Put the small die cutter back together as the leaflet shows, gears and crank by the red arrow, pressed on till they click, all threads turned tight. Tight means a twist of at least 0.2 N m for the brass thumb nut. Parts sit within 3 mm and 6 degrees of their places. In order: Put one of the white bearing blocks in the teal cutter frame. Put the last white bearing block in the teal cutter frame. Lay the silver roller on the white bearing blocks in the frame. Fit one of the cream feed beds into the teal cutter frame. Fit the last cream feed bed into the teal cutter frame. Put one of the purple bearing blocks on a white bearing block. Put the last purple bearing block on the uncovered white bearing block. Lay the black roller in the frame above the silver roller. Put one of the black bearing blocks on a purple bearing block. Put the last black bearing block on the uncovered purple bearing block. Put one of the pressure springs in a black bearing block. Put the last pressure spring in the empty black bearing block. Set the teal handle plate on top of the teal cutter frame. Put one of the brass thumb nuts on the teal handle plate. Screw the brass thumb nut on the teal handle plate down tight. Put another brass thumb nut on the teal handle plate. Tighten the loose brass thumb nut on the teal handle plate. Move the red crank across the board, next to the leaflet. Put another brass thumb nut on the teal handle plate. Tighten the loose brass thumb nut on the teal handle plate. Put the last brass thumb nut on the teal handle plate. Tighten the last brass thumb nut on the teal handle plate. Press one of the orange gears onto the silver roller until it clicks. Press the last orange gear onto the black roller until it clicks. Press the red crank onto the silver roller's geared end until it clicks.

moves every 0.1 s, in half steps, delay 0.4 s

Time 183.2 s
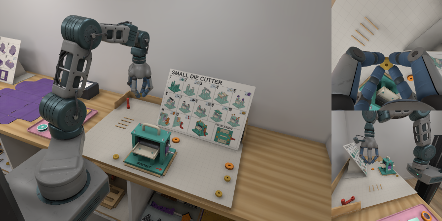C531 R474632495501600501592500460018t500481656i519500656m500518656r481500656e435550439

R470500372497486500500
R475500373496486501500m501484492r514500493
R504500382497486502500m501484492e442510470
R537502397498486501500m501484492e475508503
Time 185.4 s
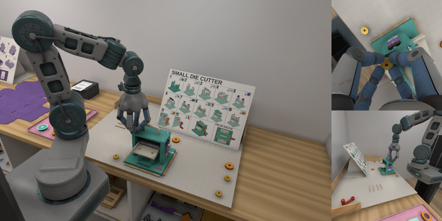C531 R474638435501600500599499485018t500481656i518500656m500518656r481500656e412544412

Rm502484492
R500504500m502484492
R500508500500506500500m502484492
R500506500500530500500m502484492
R499502498503558500500m502484491
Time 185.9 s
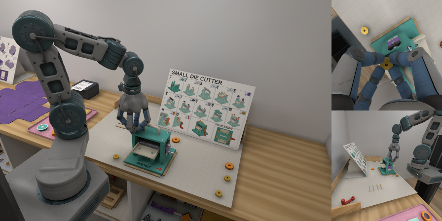C531 R474639435501600500599499485018t500481656i518500656m500518656r481500656e412544412

R499504498503574500500m502484491
R499504498500574500500t500506497i488500494m502487494r511500495
R500502500500548500500t500502499i496500498m501496498r504500498
R500502500500520500500t500499500i501500500m500501500r499500500
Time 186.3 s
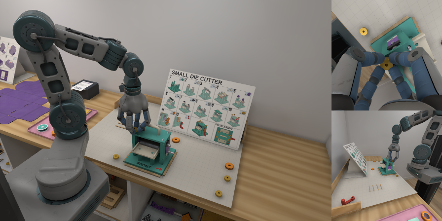C531 R475639435501600500597499476018t500481656i518500656m500518656r481500656e413544412

Rt500497500i503500500m500503500r497500500
Rt500498500
hold
Rm500501500r499500500
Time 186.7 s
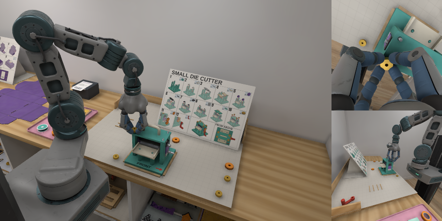C531 R475639435501600500577499436019t500481656i519500656m500519656r481500656e412544412

Rt500499501i502500501m500502501r498500501
R500500500t500498501m500502501
Rt500498501i502500501m500502501r498500501
hold
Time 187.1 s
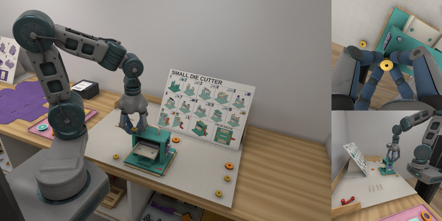C531 R475640435501600500576499434026t500478657i522500657m500522657r477500657e413544412

Ri501500500
R500490500t500499500i501500500m500501500r499500500
R500472500
R499468498498474501500t500510500i490500500m500495500r506500500
R500482500498426501500t500504500i496500499m500496499r504500499
R500496500498390501500t500511495i483500492m500482492r518500492e501498504
R500500500498378501500t500505500i495500500m500495500r505500500
R497500500498376501500t500502501i499500502m500499502
